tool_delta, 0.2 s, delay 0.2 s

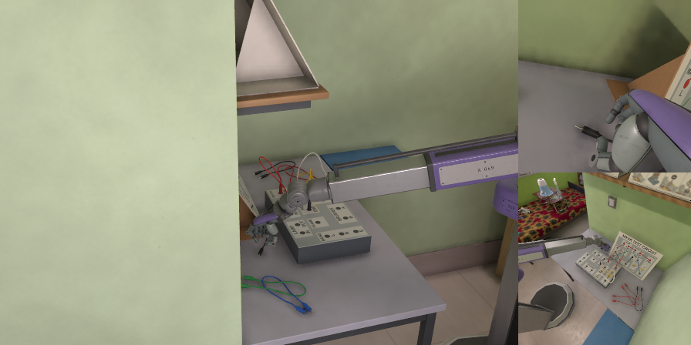R 8 1103 1580, -1 99 -11, -89 4 45, 9, tips 17 28 104, 18 68 105, 6 36 87, -9 31 78, -18 32 70. Base. Camera 1928, 0 47 88, 100 0 0

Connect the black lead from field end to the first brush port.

R507502530500500498500t500500500i500500500m500500500r500500499l501501500 B500500500
